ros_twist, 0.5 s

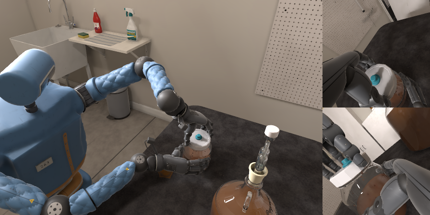R 687 282 77, 23 96 -16, 97 -24 -2, 96, tips 17 -9 122, 30 110 121, 6 107 124, -18 104 122. L 693 280 160, 2 3 -100, -55 -83 -3, 82, tips 20 -4 125, 29 -103 124, 6 -103 123, -17 -92 121. Camera 901 -296 722, -44 69 -57, 85 52 -2

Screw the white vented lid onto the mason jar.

right_twist: {linear: {x: 0.001, y: 0.008, z: 0.001}, angular: {x: 0.00, y: 0.00, z: 0.00}}
right_gripper: {position: 0.086}
right_thumb: {thumb_x: 0.000, thumb_y: 0.000, thumb_z: 0.000}
right_index: {index_x: 0.002, index_y: 0.000, index_z: 0.002}
right_middle: {middle_x: 0.000, middle_y: 0.000, middle_z: 0.000}
right_ring: {ring_x: 0.000, ring_y: -0.002, ring_z: 0.002}
left_twist: {linear: {x: 0.001, y: 0.002, z: -0.001}, angular: {x: 0.01, y: 0.00, z: -0.10}}
left_gripper: {position: 0.067}
left_thumb: {thumb_x: 0.000, thumb_y: 0.000, thumb_z: 0.000}
left_index: {index_x: 0.000, index_y: 0.000, index_z: 0.000}
left_middle: {middle_x: 0.000, middle_y: 0.000, middle_z: 0.000}
left_ring: {ring_x: 0.000, ring_y: 0.000, ring_z: 0.000}
